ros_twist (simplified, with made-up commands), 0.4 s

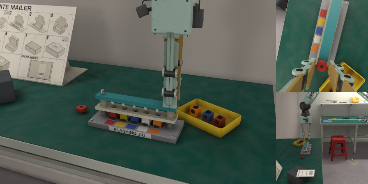R 737 -495 110, 0 0 -100, 100 10 0, 36. Camera 109 -652 416, 84 33 -42, 36 -93 -1

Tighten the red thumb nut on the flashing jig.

twist: {linear: {x: 0.001, y: 0.001, z: 0.000}, angular: {x: 0.00, y: 0.00, z: 1.52}}
gripper: {position: 0.036}
